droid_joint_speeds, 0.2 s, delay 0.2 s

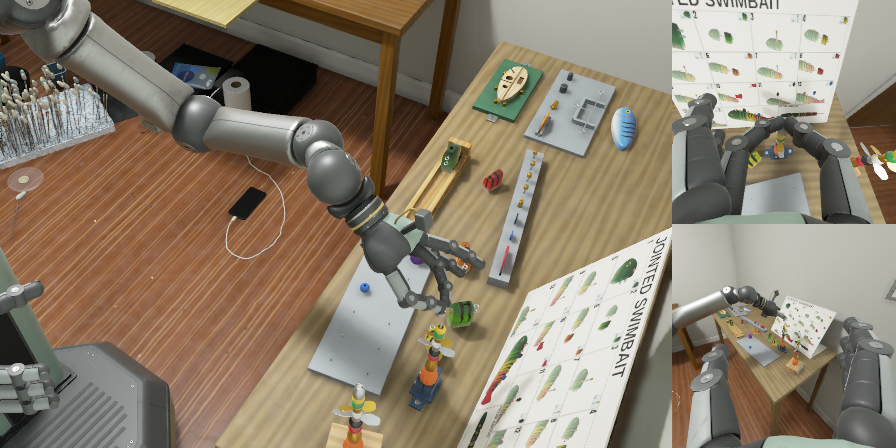R joints 5 27 15 140 -66 -4 146, 479 -99 414, 55 83 -7, 83 -54 15, 126, tips 0 -75 145, 23 74 147, 0 74 147, -23 74 147. L joints 29 26 -5 91 -37 -52 138, 770 321 246, 83 -2 -56, -3 -100 0, 0, tips 0 8 144, 23 -81 144, 0 -6 146, -23 -80 144. Torso joints 809. Base. Camera 971 -262 1075, -36 55 -75, 82 57 3

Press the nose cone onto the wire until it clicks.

[0.01, 0.00, -0.01, -0.01, 0.00, 0.00, 0.00, 0.00, 0.000, 0.000, 0.000, 0.000, 0.000, 0.000, 0.000, 0.000, 0.000, 0.000, 0.000, 0.000, 0.00, 0.01, -0.02, -0.02, 0.04, 0.03, -0.03, 1.00, 0.000, 0.000, 0.000, 0.000, 0.008, 0.003, 0.000, 0.000, 0.000, 0.000, 0.000, 0.000, 0.000, 0.000, 0.000, 0.00]
